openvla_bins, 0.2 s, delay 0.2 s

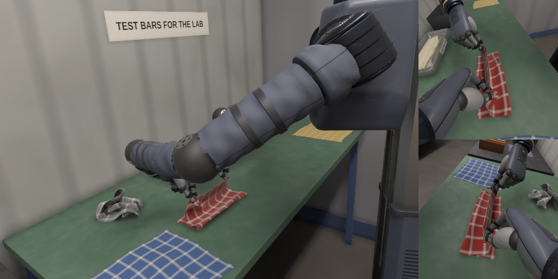R 62 126 1060, 42 91 3, -73 36 -59, 0, tips 13 49 123, 16 58 125, 7 46 63, -10 42 56, -22 42 51. L -55 184 914, 42 91 3, -44 23 -87, 0, tips 18 -52 122, 15 -63 125, 6 -45 63, -10 -43 56, -22 -42 51. Base. Camera 530, -9 -95 -31

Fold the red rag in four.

128 136 131 121 131 120 1 128 128 128 128 128 128 128 128 128 128 128 128 128 128 128 128 136 131 121 131 120 1 128 128 128 128 128 128 128 128 128 128 128 128 128 128 128 128 128 128
